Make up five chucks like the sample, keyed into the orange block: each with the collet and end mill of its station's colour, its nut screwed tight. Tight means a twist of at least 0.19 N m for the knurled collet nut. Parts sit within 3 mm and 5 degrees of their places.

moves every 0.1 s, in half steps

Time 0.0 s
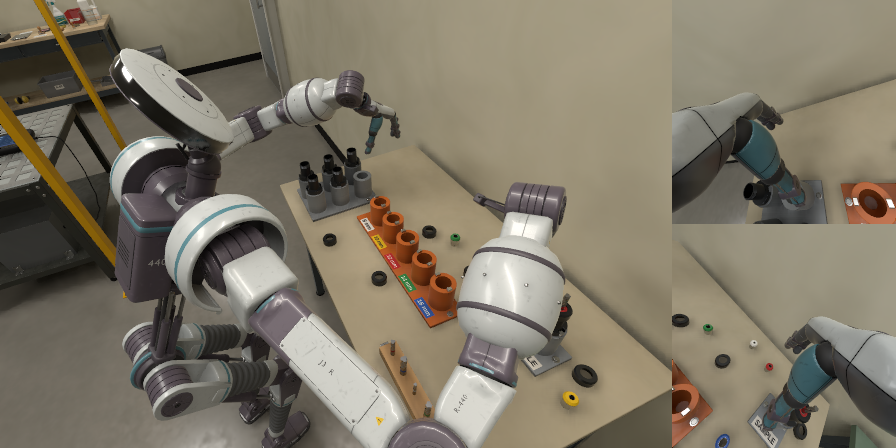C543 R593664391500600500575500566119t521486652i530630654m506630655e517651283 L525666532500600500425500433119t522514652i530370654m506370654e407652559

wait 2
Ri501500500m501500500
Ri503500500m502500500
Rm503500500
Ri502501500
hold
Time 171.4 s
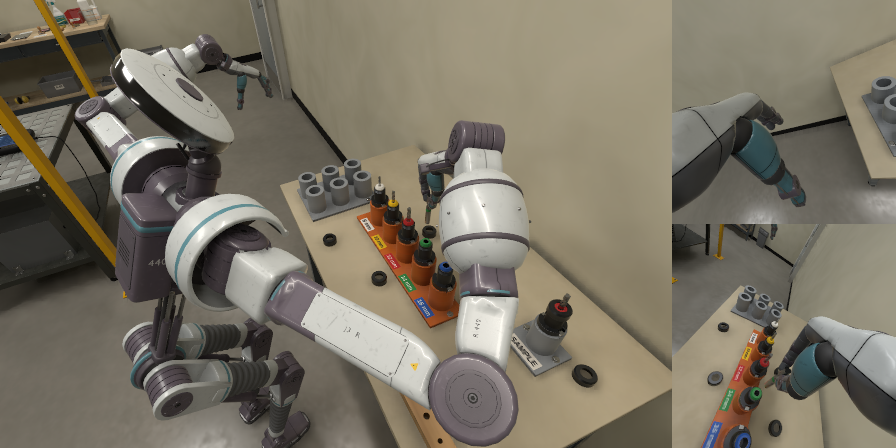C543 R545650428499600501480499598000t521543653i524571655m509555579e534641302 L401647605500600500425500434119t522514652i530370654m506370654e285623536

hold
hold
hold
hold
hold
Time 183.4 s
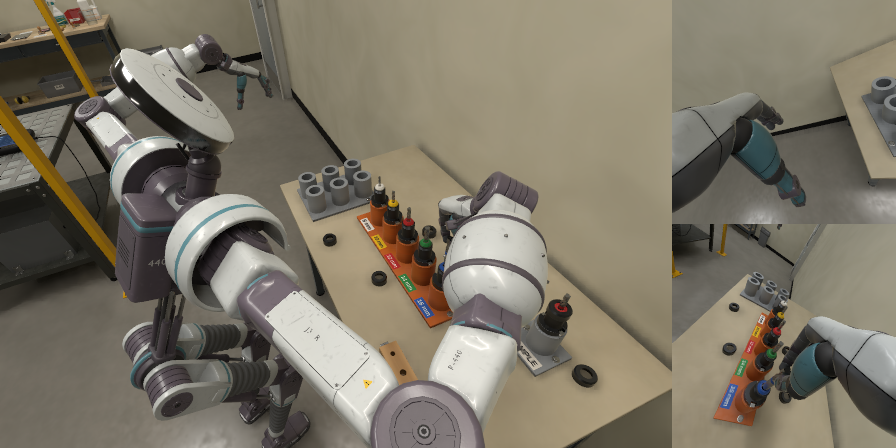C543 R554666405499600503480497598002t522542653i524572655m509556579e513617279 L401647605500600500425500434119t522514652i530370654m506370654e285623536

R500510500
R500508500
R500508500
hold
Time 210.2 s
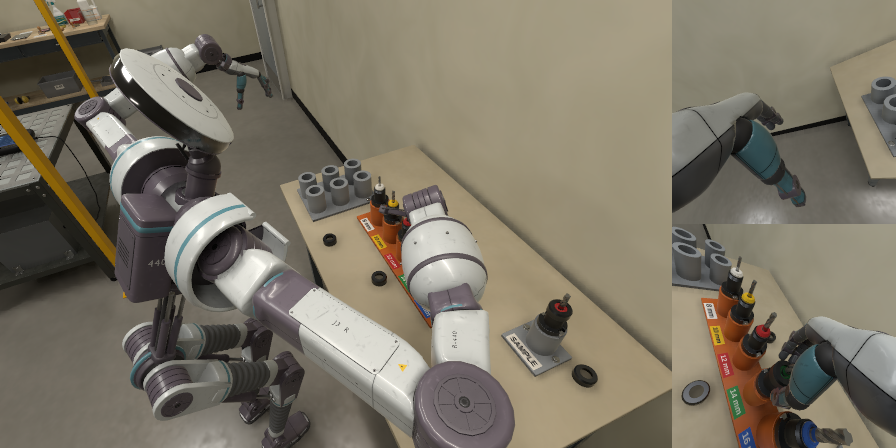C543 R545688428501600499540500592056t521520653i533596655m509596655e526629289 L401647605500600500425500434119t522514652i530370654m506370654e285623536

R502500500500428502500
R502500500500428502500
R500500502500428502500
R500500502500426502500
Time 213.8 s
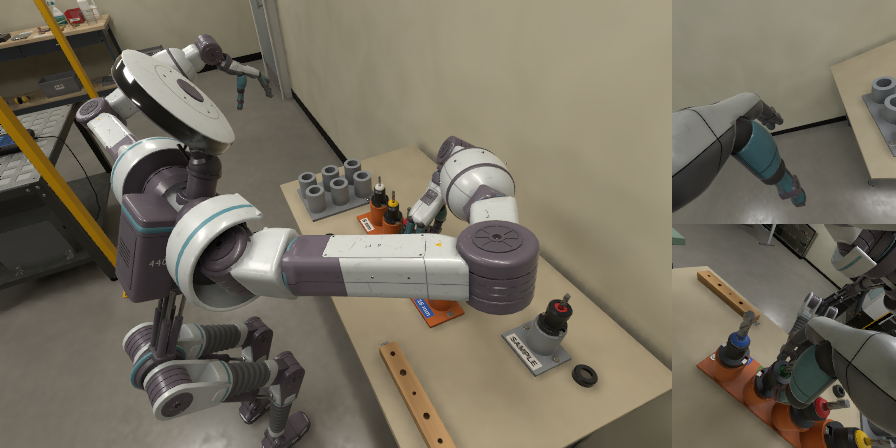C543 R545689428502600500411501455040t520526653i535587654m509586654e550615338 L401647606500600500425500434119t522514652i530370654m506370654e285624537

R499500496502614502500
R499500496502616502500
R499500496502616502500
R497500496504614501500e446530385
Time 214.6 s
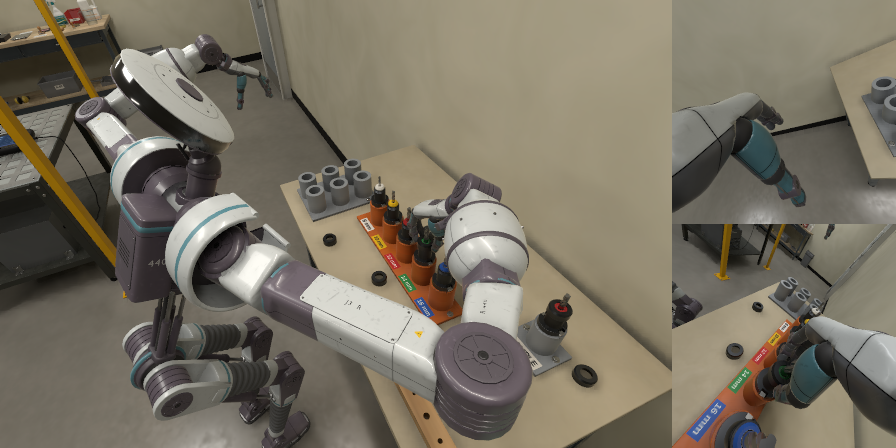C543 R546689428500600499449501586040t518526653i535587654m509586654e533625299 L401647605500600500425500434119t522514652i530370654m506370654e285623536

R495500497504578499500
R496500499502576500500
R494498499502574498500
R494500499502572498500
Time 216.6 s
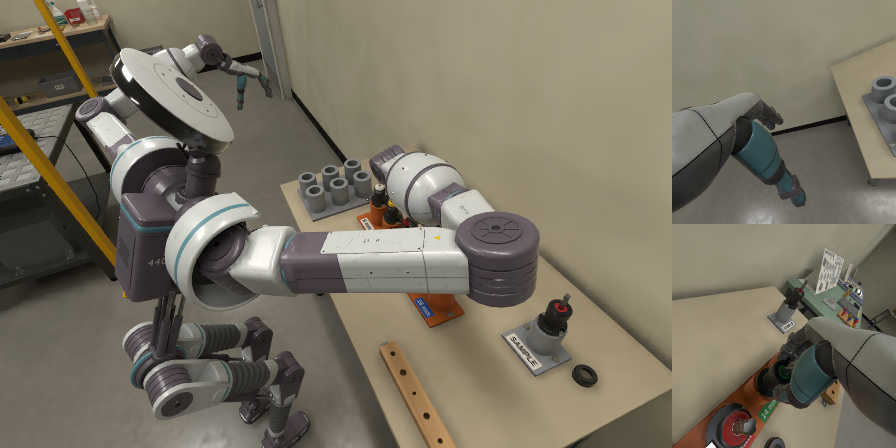C543 R545689427501600500566500425040t518527653i535588655m508587654e551611341 L401647606500600500425500434119t522514652i530370654m506370654e285623536

R501498504
R501498504500498500500t504522495i498489497m500489496e499490504
R501498504500496500500t501507499i500497499m500497499e498482498
R501498504500496500500t499500500i501500500m500501500e498482498
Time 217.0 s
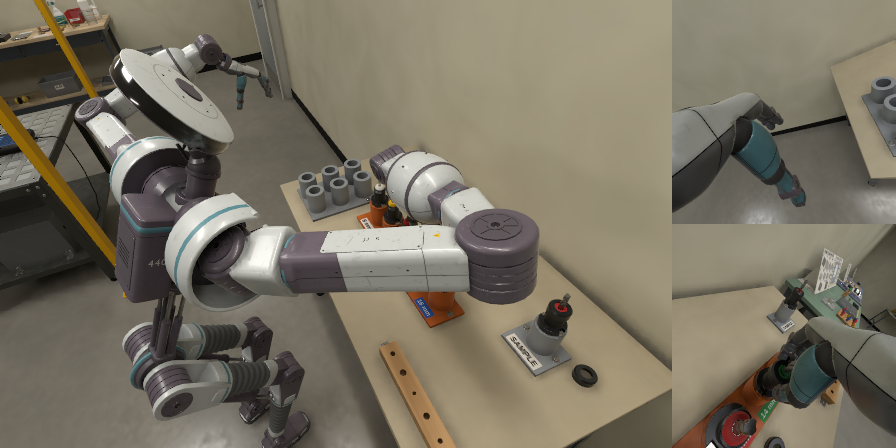C543 R545689427500600500567500425041t519527653i535589655m508587654e550609342 L401647605500600500425500434119t522514652i530370654m506370654e285623536

R501498504500494500500t499499500i501500500e496480503
R501498504500494500500i499500500e496480503
R500498502500490500500t500499500i499500500m500500499
R500498502500484500500t500497500i500503500m500502500
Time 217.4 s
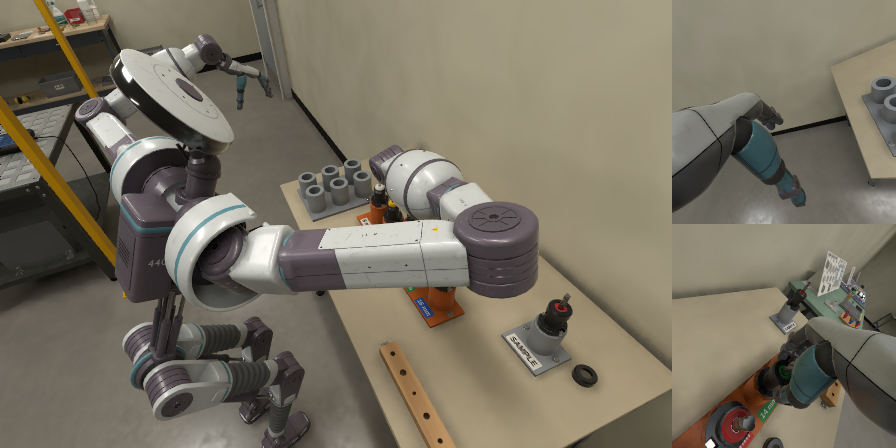C543 R545689428500600500570500428044t518525653i535591655m508590655e550606342 L401647605500600500425500434119t522514652i530370654m506370654e285623536

R500498502500470500500t501493500i500506500m501507500
R500500502500452500500t502495500i499507500m501508500
R500500498500422500500i499503500
R499500496502400500500t502500500i499500500m500501500
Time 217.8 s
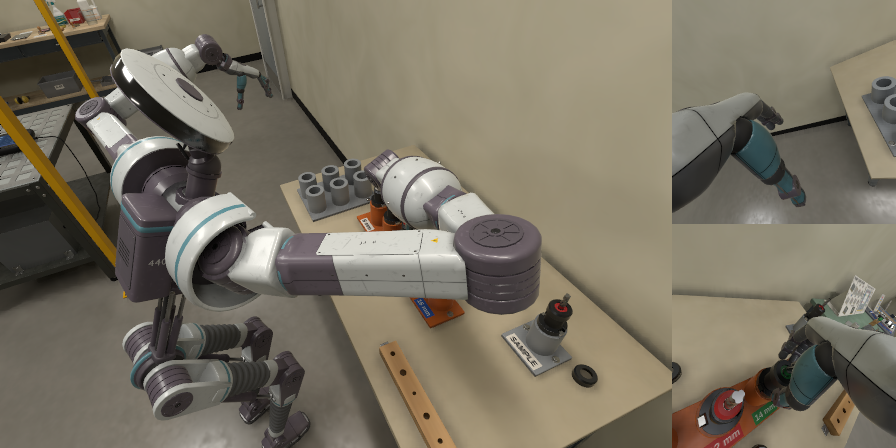C543 R545689428500600500586500449057t520520653i534597655m509597655e548608333 L401647606500600500425500433119t522514652i530370654m506370654e285623536

R499498496502394500500m500498500
R501498496502398500500m500498500e444550363
R502500498502402500500
R500500500504408499500
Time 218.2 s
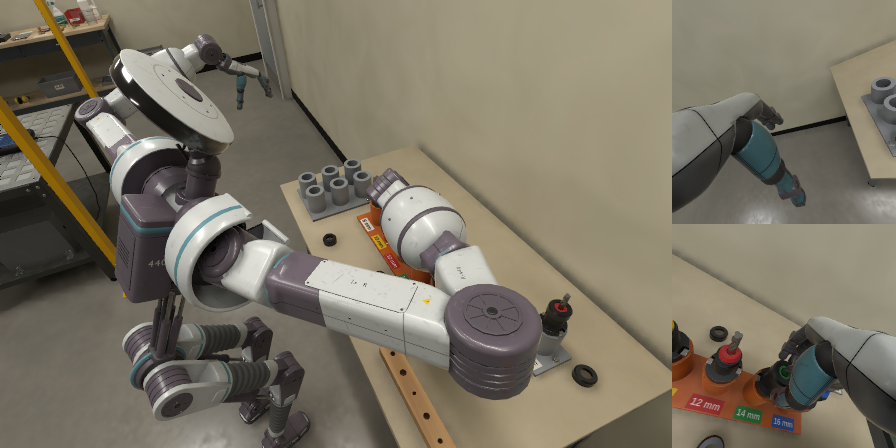C543 R545689428500600498596500529056t521520653i534596655m509596655e538617308 L401647605500600500425500434119t522514652i530370654m506370654e285623536

R500500500504412501500
R502500498504418501500
R502500498504424501500
R502500498502426502500
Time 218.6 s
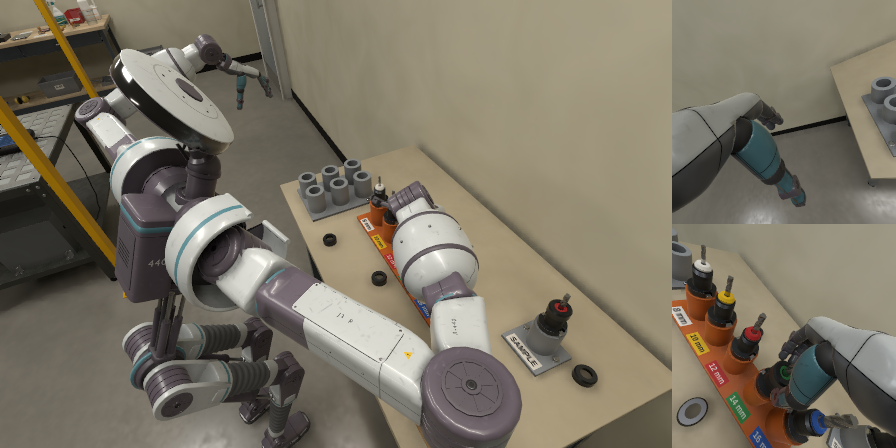C543 R545689428501600499563500578056t521520653i534596655m509596655e528627292 L401647605500600500425500434119t522514652i530370654m506370654e285623536

R502500500502426502500
R502500500502428502500
R502500500502428502500
R502500500501428504500
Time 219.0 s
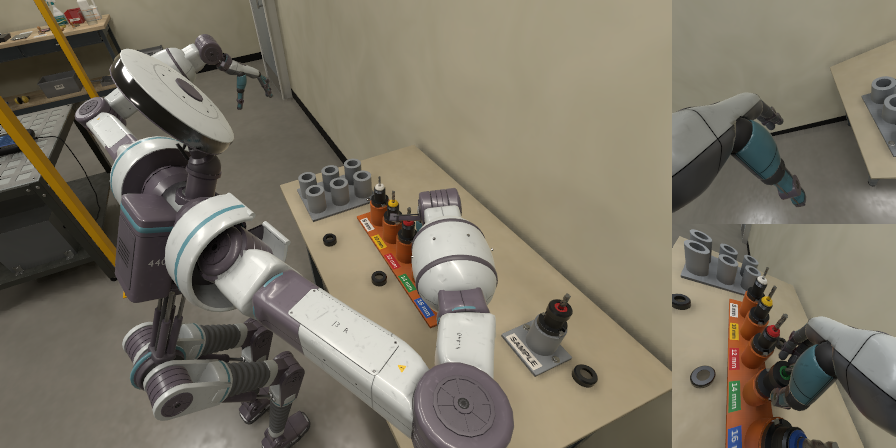C543 R545688428502600500515500599056t521520653i534596655m509596655e526629290 L401647605500600500425500434119t522514652i530370654m506370654e285623536

R500500500501428504500
R500500502500428502500
R500500502500424502500
R500500502498418502500e543472562
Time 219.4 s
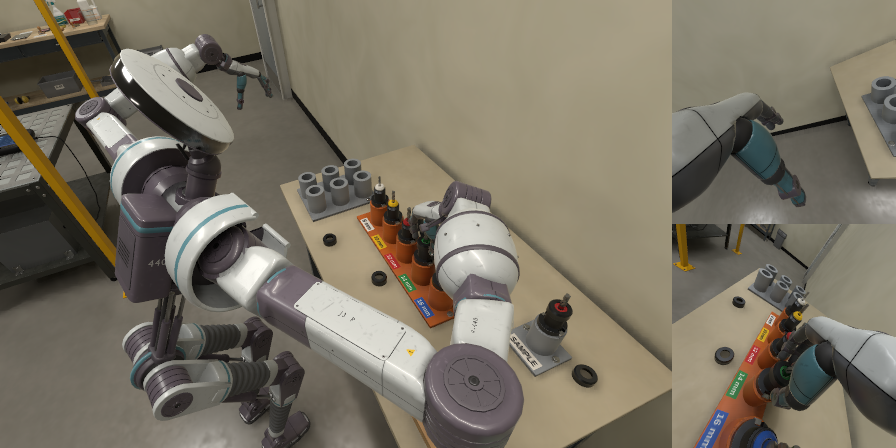C543 R545688428502600501463500593056t521520653i534596655m509596655e531626296 L401647605500600500425500434119t522514652i530370654m506370654e285624536

R500500502498410502500
R500500502498398502500
R498502502496390503500e559468608
R499500504496386501500
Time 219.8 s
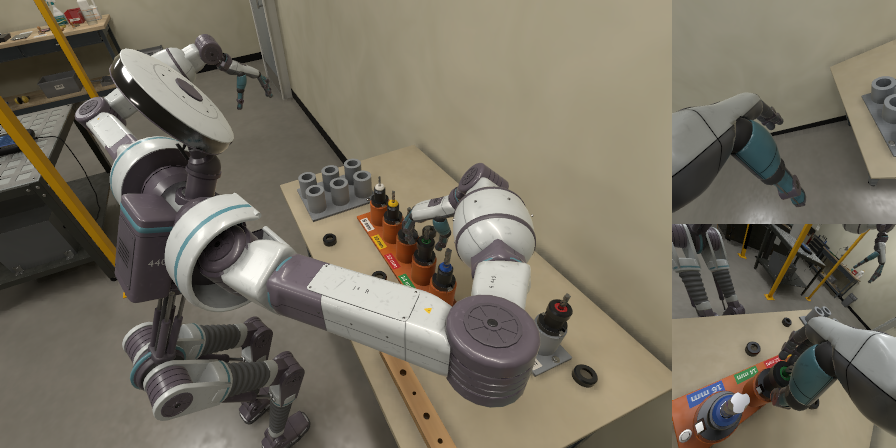C543 R545689427501600502411500546056t521520653i534596655m509596655e541621313 L401647605500600500425500433119t522514652i530370654m506370654e285623536

R499498504496384501500e551472619
R498500502496384501500e542474615 Le500502500
R498500502496392501500e529464603
R498502500496418499500 Le500504500
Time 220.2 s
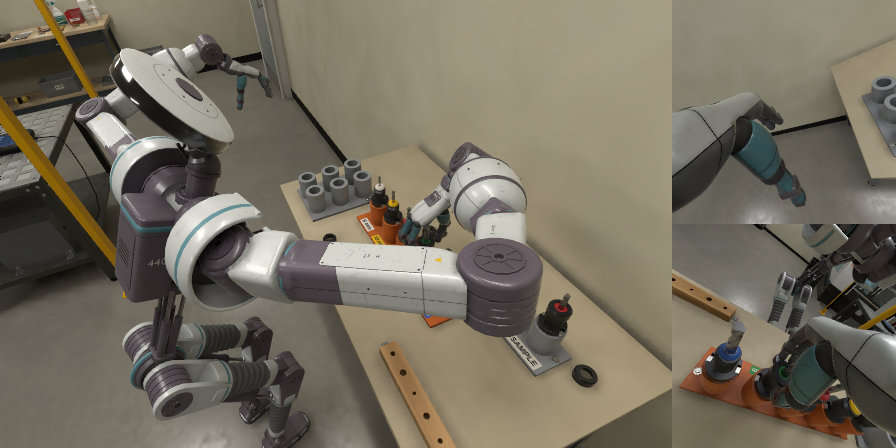C543 R545689428500600502406501467056t521520653i534596655m509596655e549615334 L401647605500600500425500433119t522514652i530370654m506370654e285624537

R500496502496448499500
R500496500496476499500
hold
hold
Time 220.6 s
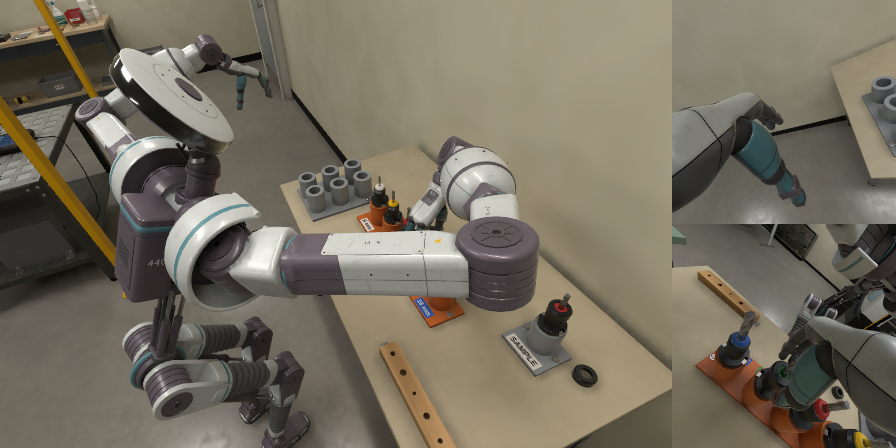C543 R545688428500600500416500446056t521520653i534596655m509596655e551612340 L401647605500600500425500434119t522514652i530370654m506370654e285623536

R500500500
Rt500502500i500497500m500498500
Rt500505500i500494500m500495500
R500500500500504500500m500495500
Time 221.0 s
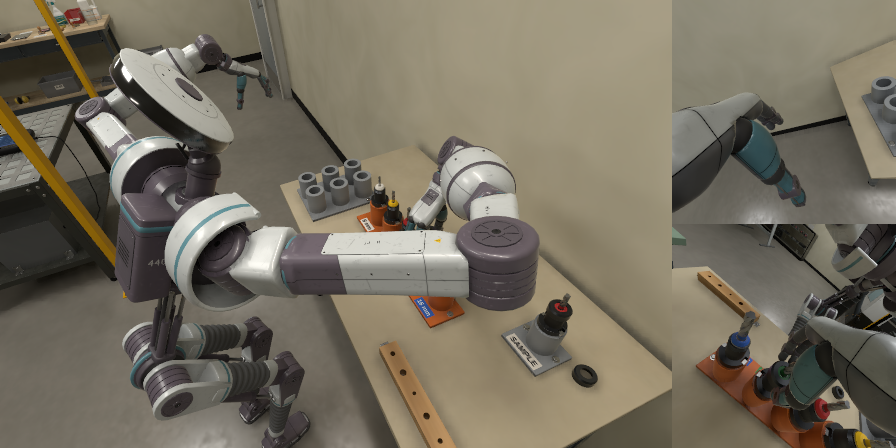C543 R545688428500600500416500446049t521523653i534592655m509593655e551612341 L401647605500600500425500434119t522514652i530370654m506370654e285623536

R500502500t500504500i500494500m500495500
R500502498500504500500t500499500i500494500m500495500
R500502498500504500500i500498500m500495500
R500500500500506500500m500495500
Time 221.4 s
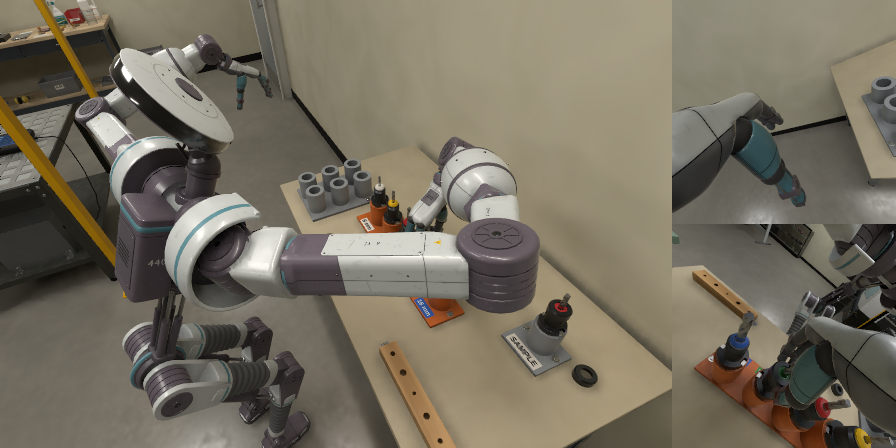C543 R545689428500600500414500449045t521522653i534588655m509587655e551613340 L401647605500600500425500434119t522514652i530370654m506370654e285623536

R502502500500510500500i500501499m500495500
R502502500500516500500t501507499i500495499m500497499
R502502500500528500500t502519497i499489498m500492497
R500502502502544500500t503530494i498484497m499487495
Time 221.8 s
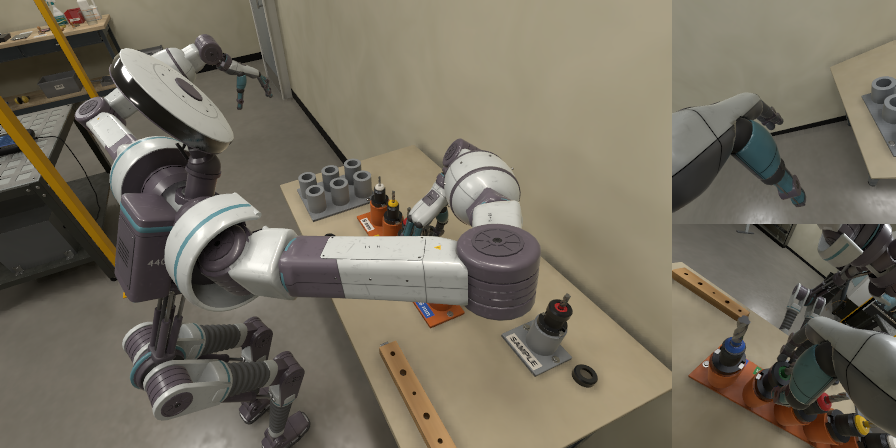C543 R545689428501600500407500463041t521524653i534586654m509585654e550614337 L401647605500600500425500434119t522514652i530370654m506370654e285623536

R500500500502570500500t503531492i498484496m499485494e484514442
R502500498502594500500t503532492i498483496m499484495
R502500498502606500500e463518399
R500500498502608502500i498482496
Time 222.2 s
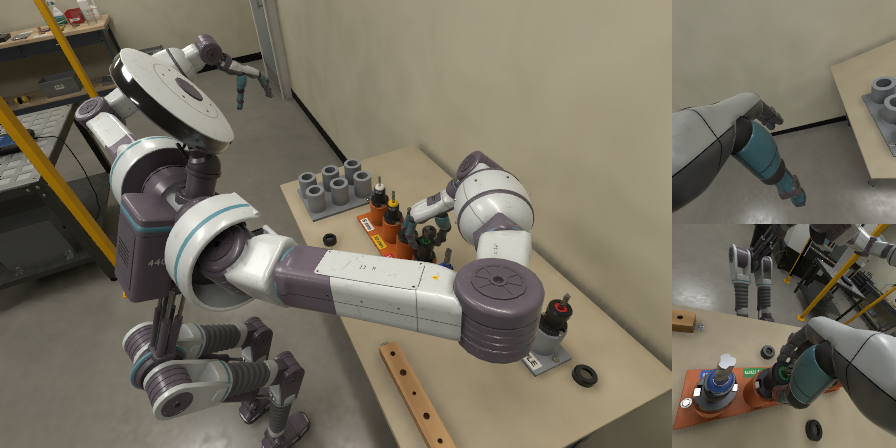C543 R545689428501600499404501529040t520525653i534586655m508585654e545617322 L401647605500600500425500434119t522514652i530370654m506370654e285623536

R500500498502608502500i498483496e449528391
R502500498504606499500
R499502496504600499500
R499500496504594499500
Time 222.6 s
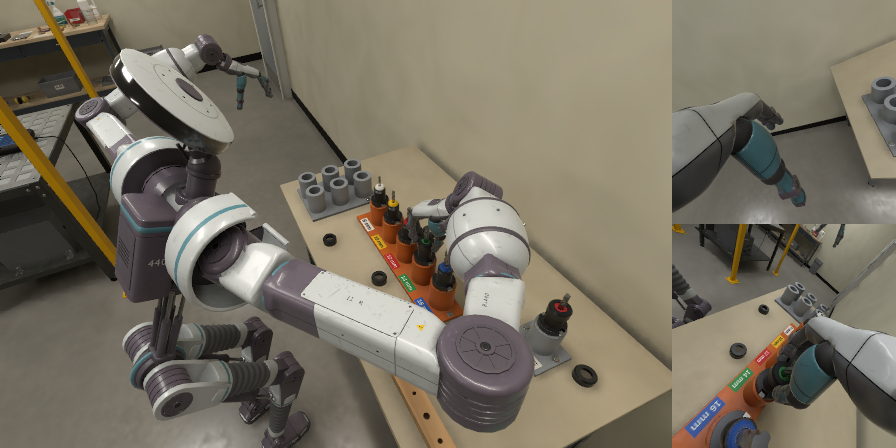C543 R545689428500600499449501586040t519525653i534585655m508585655e535623303 L401647605500600500425500434119t522514652i530370654m506370654e285623536

R499500496502586500500
R499500496502578498500
R497500496502574498500t507532492m500484494
R497500496502572498500
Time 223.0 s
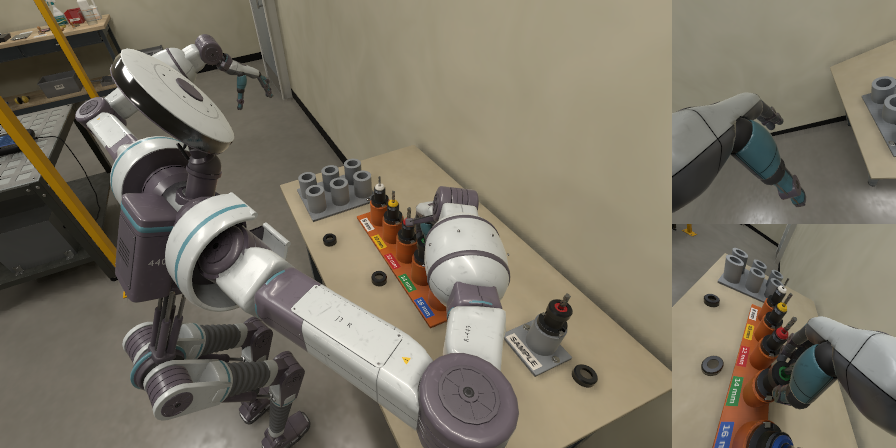C543 R545689428500600500503500600040t519525653i534586655m509585655e527628292 L401647606500600500425500434119t522514652i530370654m506370654e285624536

R497500496502572500500
R495500497500572500500
R495500497500572498500
R496500499500574498500
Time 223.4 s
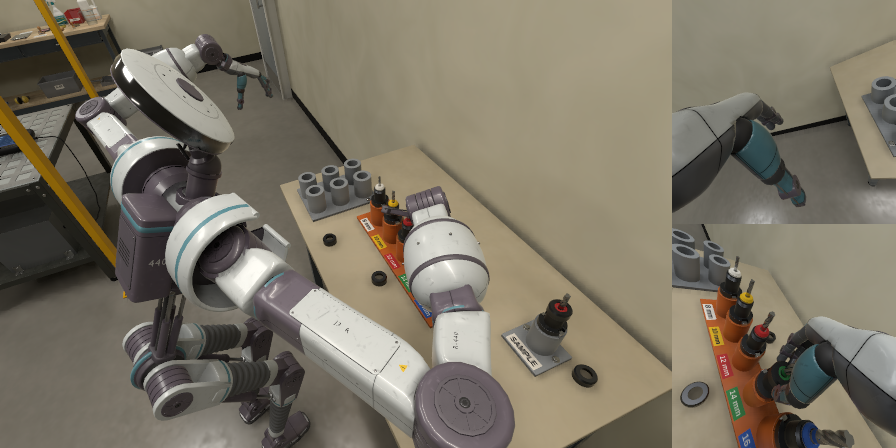C543 R546689428500600500552500585040t521525653i534586655m509585655e526629290 L401647605500600500425500434119t522514652i530370654m506370654e285624536

R494500499500574498500
R494500499500578498500e539470548 Le500500498
R494500501498584498500
R494500501498584498500
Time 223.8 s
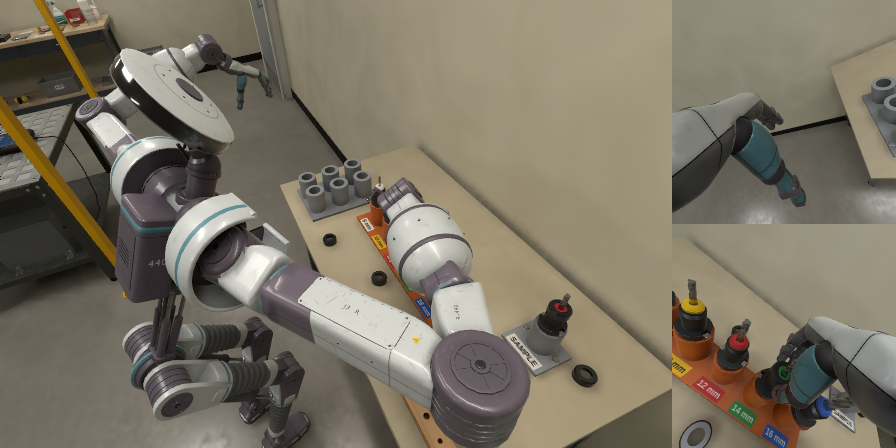C543 R546689428500600501590500543040t519526653i535586655m509586655e532625298 L401647605500600500425500433119t522514652i530370654m506370654e285624536

R494500501498572498500
R494500501498558498500
R496500501498546500500t510531492i497482495e533474565
R496498501498538500500
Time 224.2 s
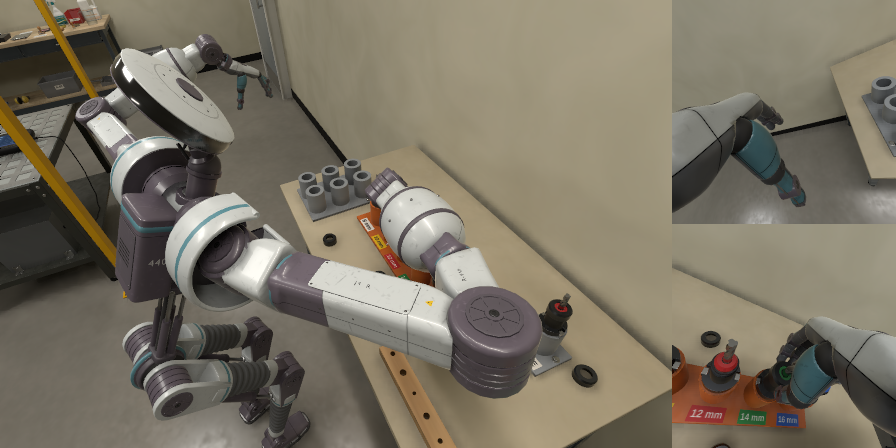C543 R546689428500600502600500506040t516526653i535585655m510587655e541620312 L401647605500600500425500434119t522514652i530370654m506370654e285624537

R496498501498530500500
R496500501496526501500t514531492m498481493
R496498499498526500500
R496498499498522500500t519531492i496484495m497480493
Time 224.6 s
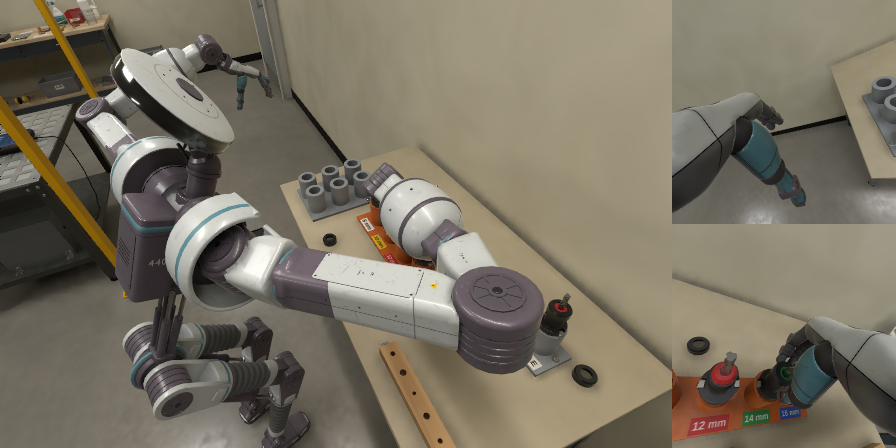C543 R546689428501600501599499490039t512527652i535584655m510588655e544618319 L401647606500600500425500433119t522514652i530370654m506370654e285624536

hold
Rt521531492i496483495
hold
Rt522531492m500482493
Rt513518498i497490498m500490497
Rt501502500i500499500m500499500
R496496501t499500500i500501500m500501500
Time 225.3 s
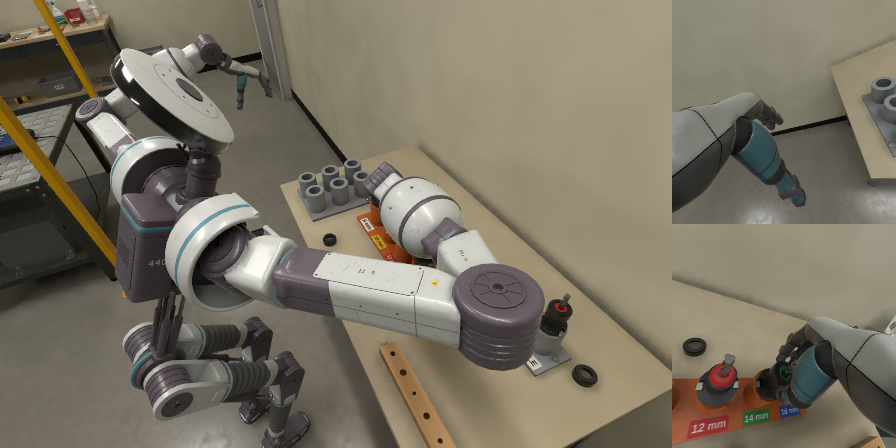C543 R545689428501600501599499487040t513526653i536586655m508587655e545617320 L401647605500600500425500434119t522514652i530370654m506370654e285624536

R496496501t499500500
R498484500t500499499i499500499m500500499
R498458500i499500499e497478496
R498430500t500496499i500503499m500503499e493470497
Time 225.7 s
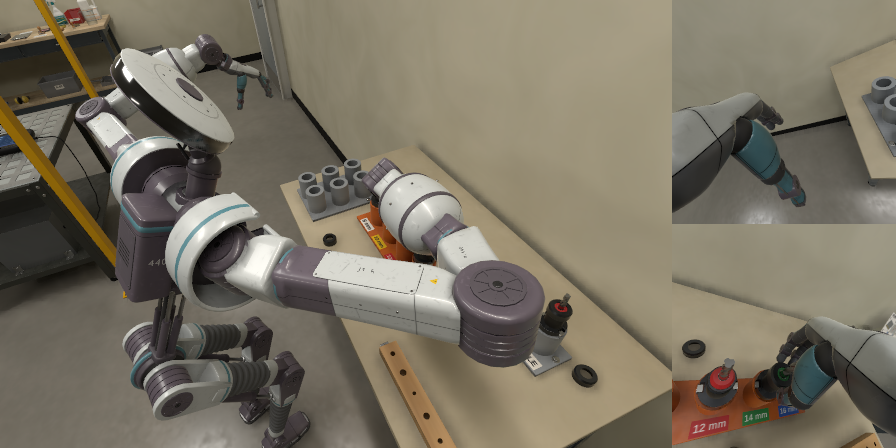C543 R545685428500600500599500486042t512525652i535587654m508589655e544615321 L401647605500600500425500434119t522514652i530370654m506370654e285623536

R498414500t504494501i499509500m500507500e493470493
R498416500500492500500t506492501i499511500m501509500e488476488
R500426500500474500500t507491501i499511500m501510500
R498446498498454502500t505493501i499508501m501508500
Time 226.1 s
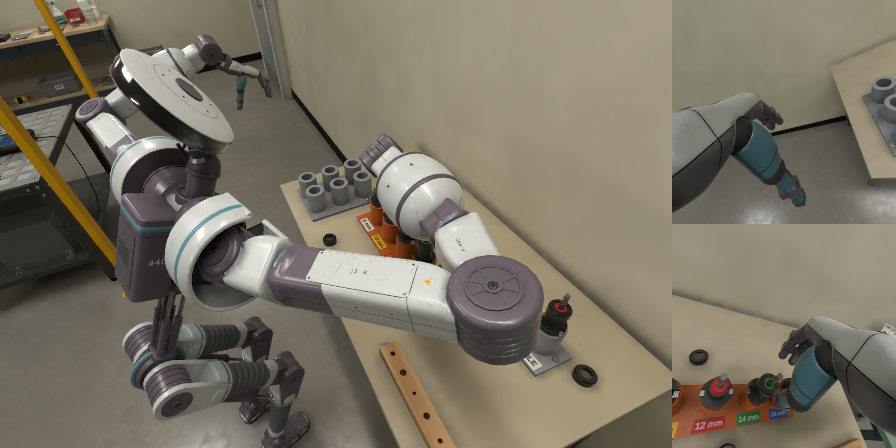C543 R545668428501600500600499494061t518517653i535599654m509598655e542611317 L401647606500600500425500434119t522514652i530370654m506370654e285624536

R493468497498436502500i499505500
R488484500500426500500
R486494498502422500500
R482504499502420502500
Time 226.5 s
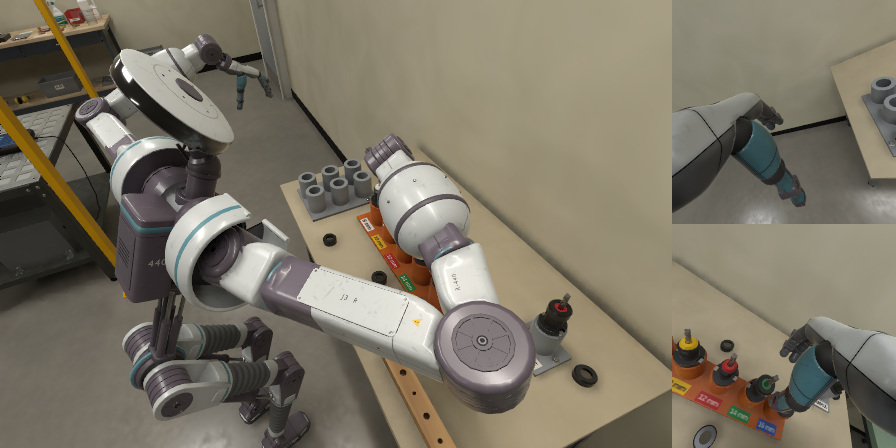C543 R542663428501600499591500543070t521512653i534603654m509603655e535617302 L401647605500600500425500434119t522514652i530370654m506370654e285624536

R480510499502420502500
R478516500502422502500
R478518500502422502500
R476522500503422504500
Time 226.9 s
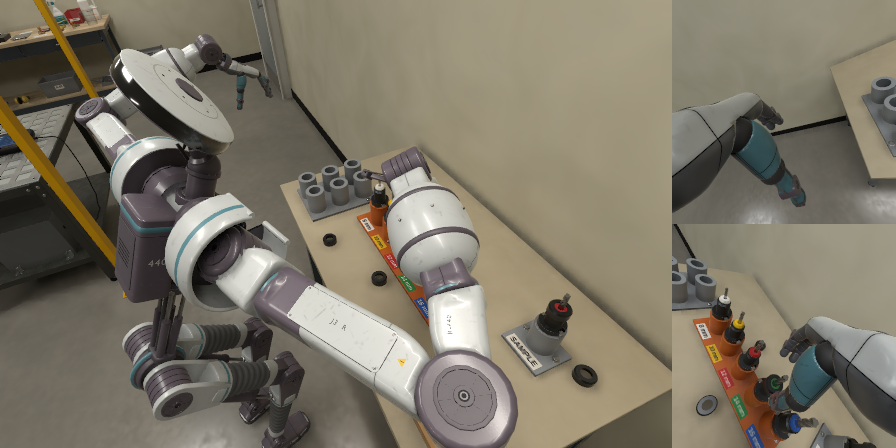C543 R538666428501600499553500585071t521512653i534603654m509603655e527625292 L401647605500600500425500434119t522514652i530370654m506370654e285624536

R476524500503422504500
R476524500501422504500
R476524502500422502500
R474524502500422502500
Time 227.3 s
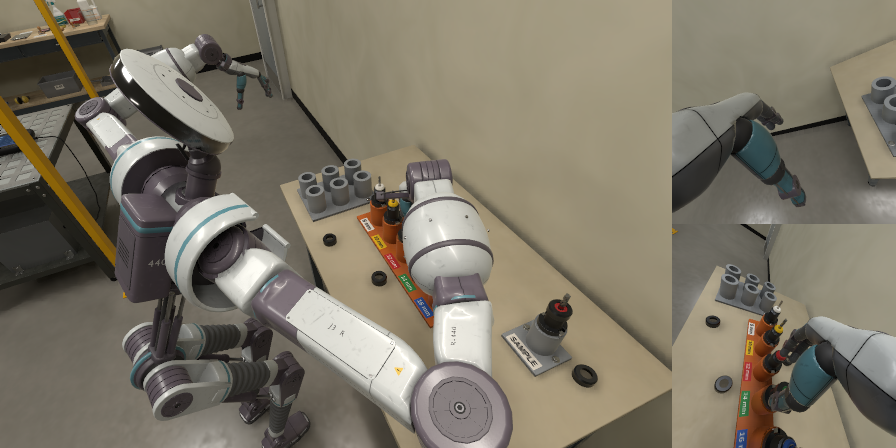C543 R532670428501600499499501600071t521512653i534603654m509603655e526627290 L401647605500600500425500433119t522514652i530370654m506370654e285624536

R474524502501420504500
R474524502501420504500e529484540
R474524502498422502500e534478547
R474526500498422502500e540478558
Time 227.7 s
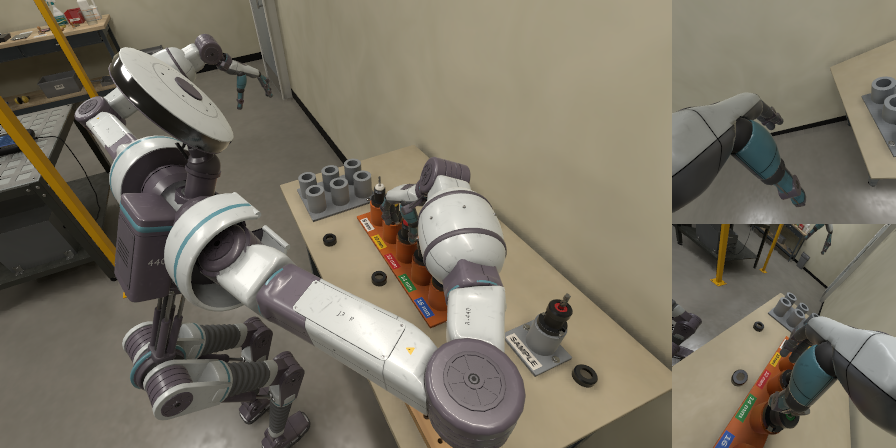C543 R527675428501600501445500584071t521512653i534603654m509603655e532625297 L401647605500600500425500433119t522514652i530370654m506370654e285623536

R474526500498422502500
R474524502498422502500
R472524503498420500500
R472524503496420501500e544486582
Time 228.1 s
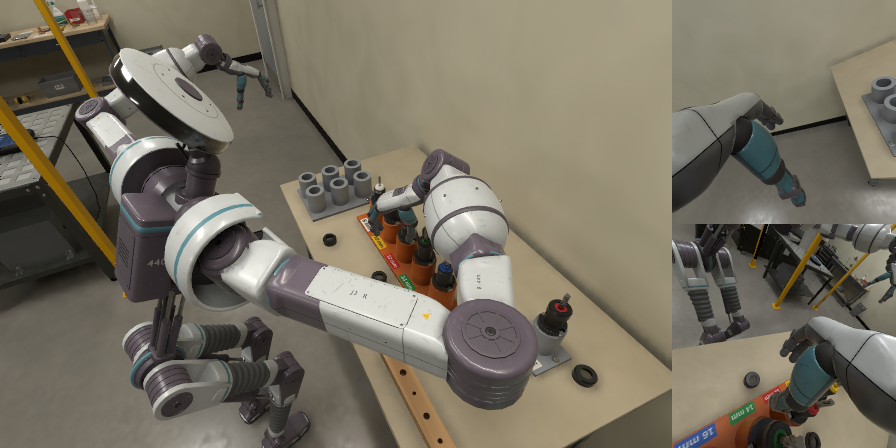C543 R521679429501600501409500541071t521512653i534603654m509603655e540622311 L401647605500600500425500433119t522514652i530370654m506370654e285623536

R474524502496422501500e541484586
R474526502496422501500e537484589
R476528502498420500500e535492587 Le500500500
R478530502498420500500e531496588
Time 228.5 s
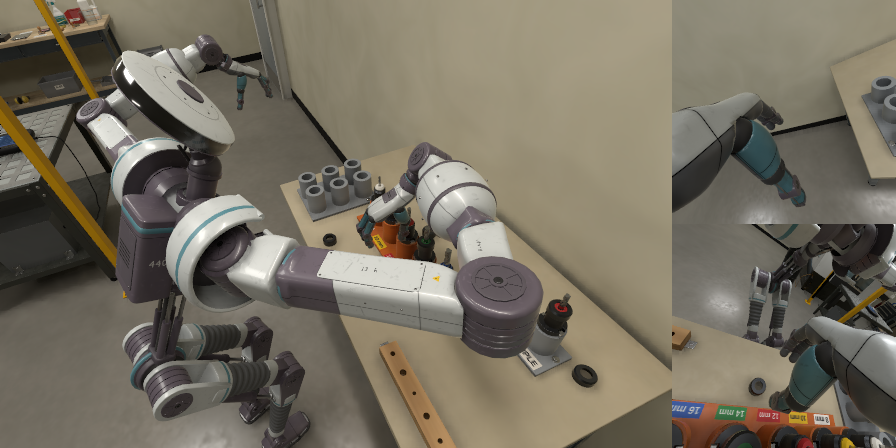C543 R517684429500600501400500492071t521512653i534604654m509603655e548620328 L401648605500600500425500434119t522514652i530370654m506370654e285624537

R482530501498422500500e525488591
R484538499496422499500e523488587 Le500500500
R486536500498422498500e518490584
R488538500498420498500
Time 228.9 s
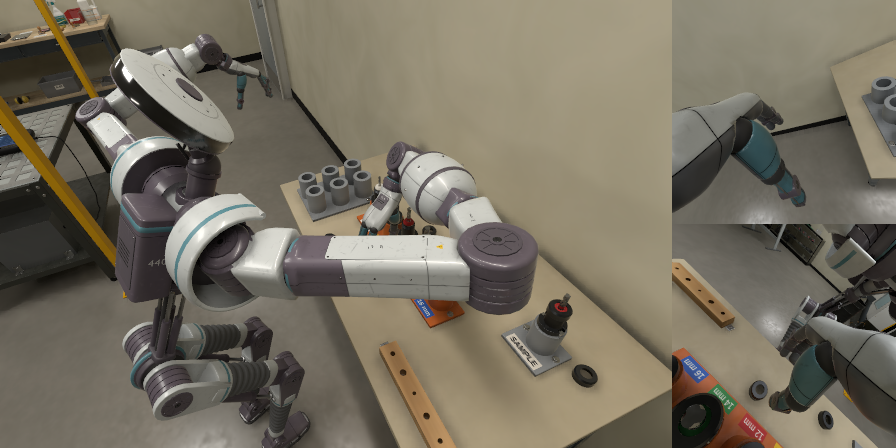C543 R513691429500600501425501434071t521512653i534603654m509603655e552618344 L401647605500600500425500433119t522514652i530370654m506370654e285624536

R490544500498420498500
R492544501498422498500e511508567
R494546501498422498500e509506563
R496548501500422498500e505496556
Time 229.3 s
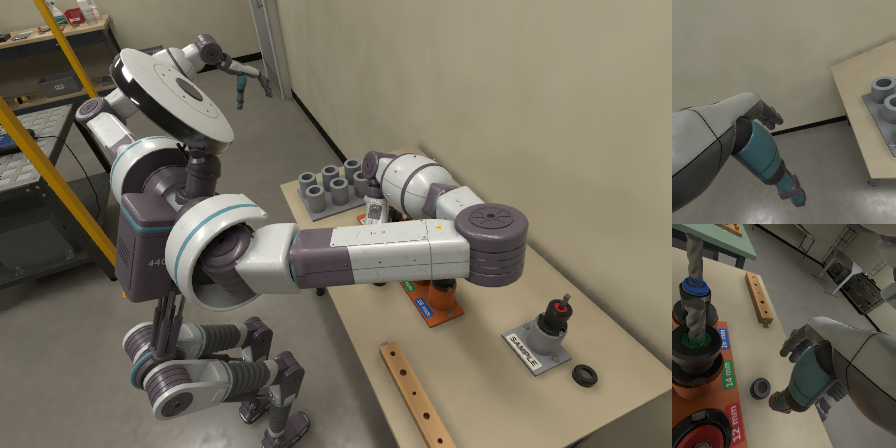C543 R511700429500600500472500404071t521512653i534604654m509603655e555620358 L401647605500600500425500433119t522514652i530370654m506370654e285624537

R498552498500420498500e501488553
R500546500500424498500e499474553
R500542498500434498500e499482541
R498532498500452498500e500496526
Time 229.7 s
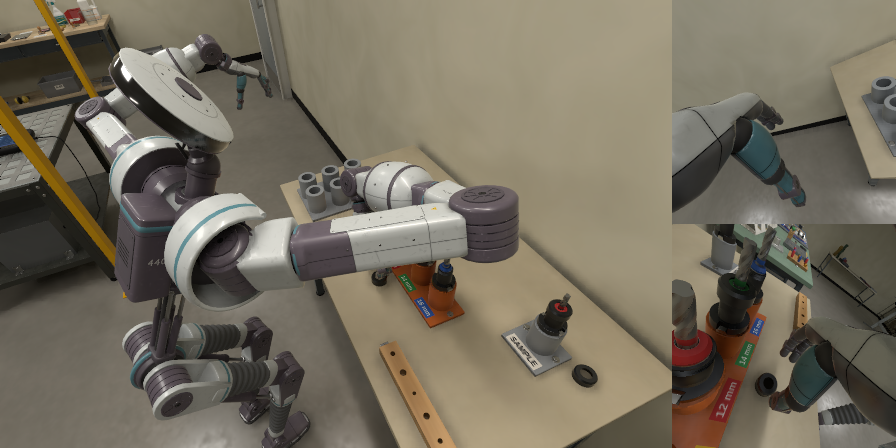C543 R511709429500600500525500403071t521512653i534604654m509603655e555616368 L401647605500600500425500433119t522514652i530370654m506370654e285623536

R500518498500474498500
R500506500500490498500
hold
hold
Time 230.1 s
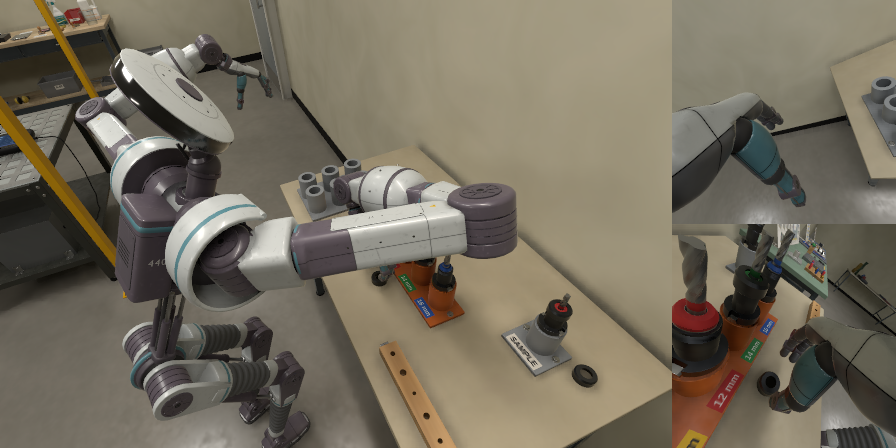C543 R511712429500600500536500407071t521512653i534604654m509603655e555617370 L401647605500600500425500434119t522514652i530370654m506370654e285624536

R500500500500500500500
hold
R500510500t501504500i500496501m500497500
R502528502t501506500i500495501m500495500
R502542502500498502500i500495500m500495500
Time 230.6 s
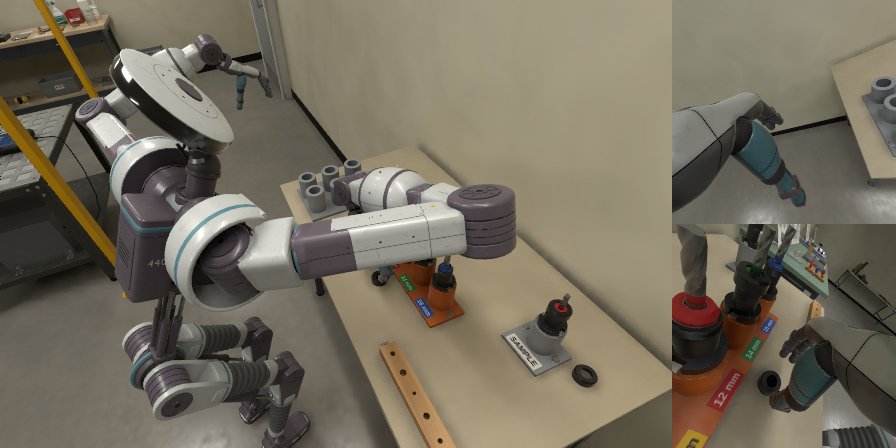C543 R511714429500600500536500407065t521515653i533600655m509601655e555618370 L401647605500600500425500434119t522514652i530370654m506370654e285624536

R502550502t500504500i500495500m500495500
R500550500i500498499m500498499
R500548500t500509499i500495499m500495499e502524512
R500536500t500501500i500499500m500499500e500514512
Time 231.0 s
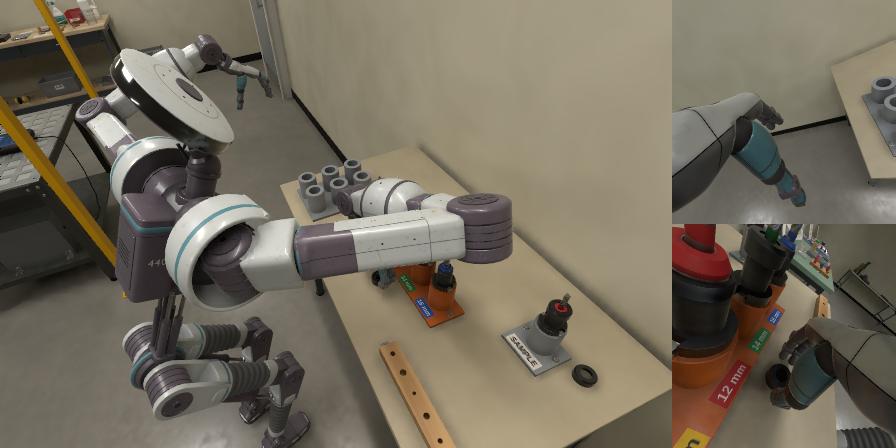C543 R512724429499600500537500407054t522521653i533595654m509596654e556624372 L401647605500600500425500434119t522514652i530370654m506370654e285624536

R500520498
R500508500
Rt500499500m500501500
hold
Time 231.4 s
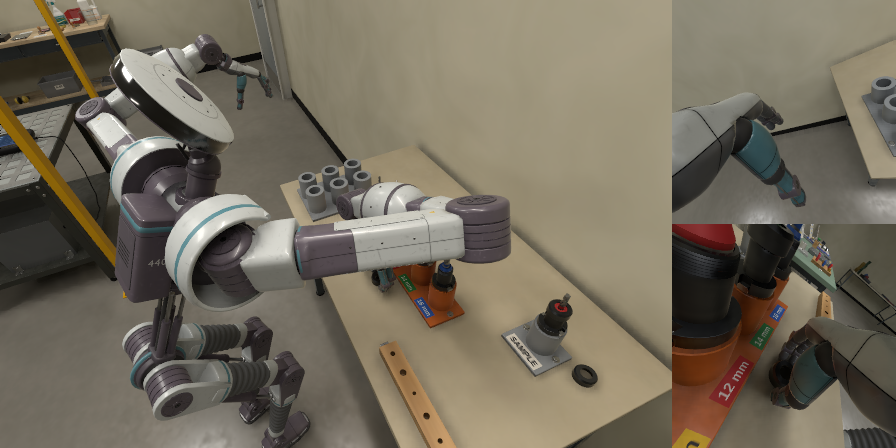C543 R512727429500600500537500407055t521520653i534595655m509596654e556626373 L401647605500600500425500434119t522514652i530370654m506370654e285624536

hold
Rt500503500i500497500m500497500
Rt500505500i500495500m500495500
Rt500505500i500495500m500495500
Rt500505500i500495500m500495500
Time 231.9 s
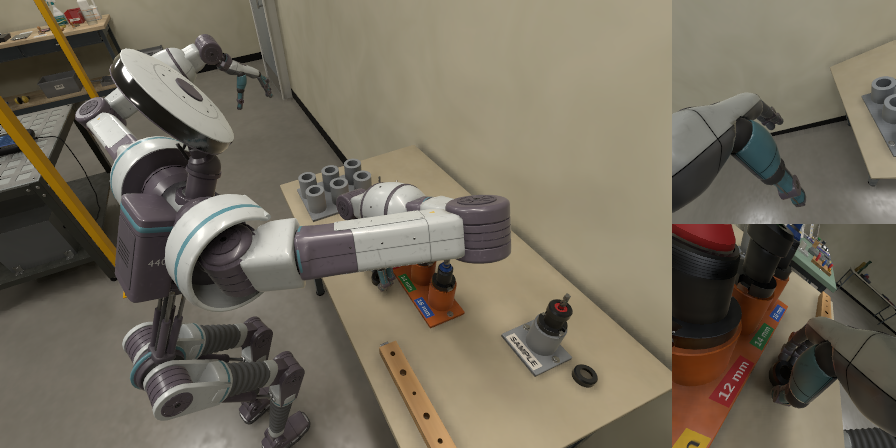C543 R512727429500600500537500407046t522525653i534591655m509591654e556625373 L401647605500600500425500434119t522514652i530370654m506370654e285624536

Rt500504500i500495500m500495500
Rt500500499i500499500m500499500
Rt501511498i499495499m500496499
Rt502523495i499489498m500491497
Rt503532491i499484496m499486495
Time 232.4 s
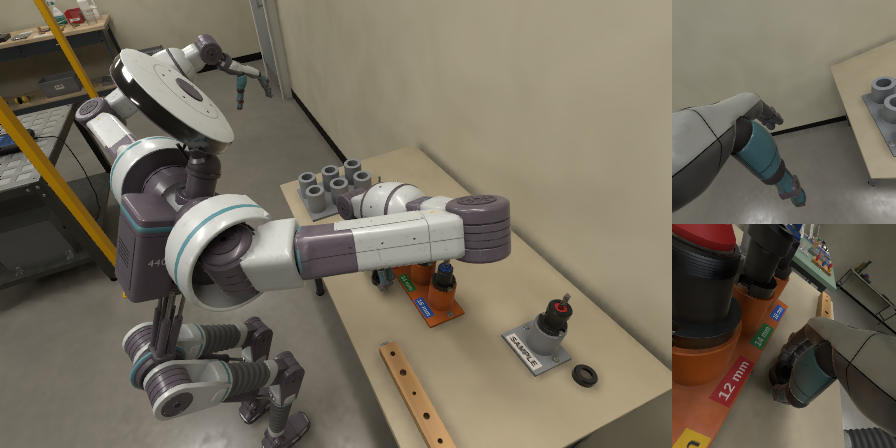C543 R512727429500600500537500407041t522527653i534589655m509589654e556625373 L401647605500600500425500434119t522514652i530370654m506370654e285624536

Rt502530492
Rt502531492i498483496m499484495
R500498500
R500488500500502500500m500485495
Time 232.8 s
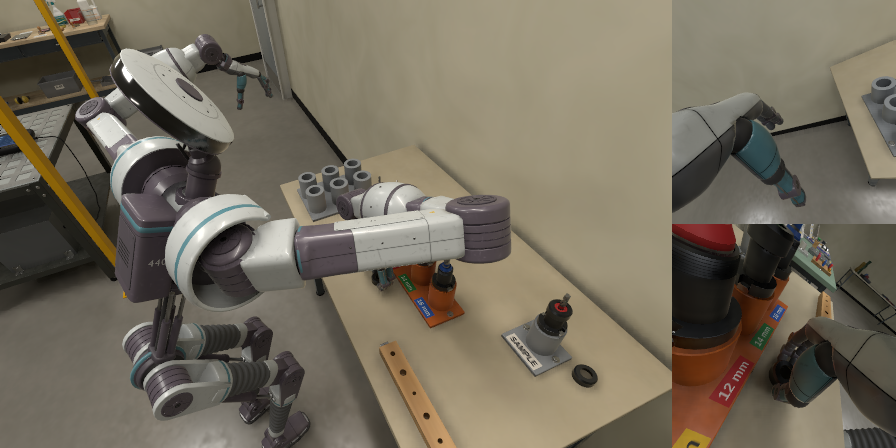C543 R512727429500600500537500407040t522528653i534588655m508588654e556625373 L401647605500600500425500434119t522514652i530370654m506370654e285624536

R500466500500504500500
R500440500500506500500
R498414500500510500500
R500398500500514500500e494444475 Le500500500
